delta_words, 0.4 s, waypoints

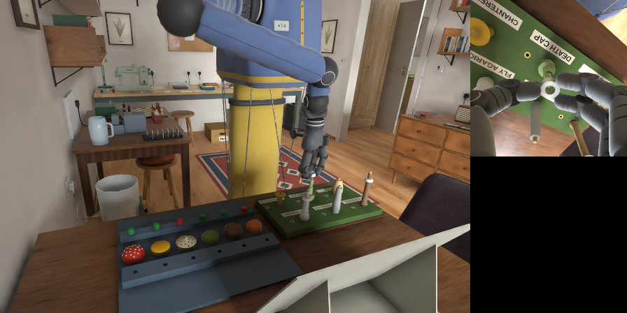R 281 416 908, 8 100 5, 61 -8 78, 17, tips 0 -21 158, 15 18 160, -15 18 160. Base. Camera 1293, 1 36 93, 100 -3 0

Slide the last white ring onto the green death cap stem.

R right 1 down 3 away 1 tipaway 0 close 15t500502499i500498499m500498499 B500500500
